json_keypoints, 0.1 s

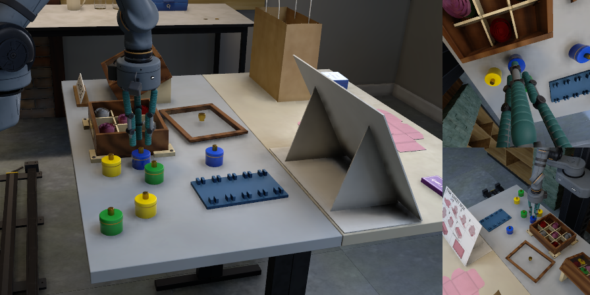R 424 26 877, 0 0 -100, 88 47 1, 27. Base. Camera 231 -1197 1435, 28 86 -42, 96 -29 5
{"arm": {"points": [423.4, 25.5, 997.3, 403.4, 14.7, 877.2, 444.5, 36.8, 877.4]}, "base": [0.0, 0.0, 0.000]}

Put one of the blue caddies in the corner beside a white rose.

{"arm": {"points": [424.4, 25.8, 996.3, 404.5, 14.9, 876.1, 445.6, 37.0, 876.4]}}
